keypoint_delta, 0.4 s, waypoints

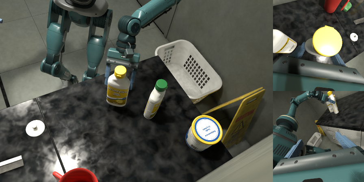R -410 626 737, 95 32 -6, -18 37 -91, 110. L 32 711 484, -9 80 -60, -99 0 15, 78. Camera 873, 11 84 54, 99 -13 0

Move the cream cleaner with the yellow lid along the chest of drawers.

R500500500 L510506520509500499490500502
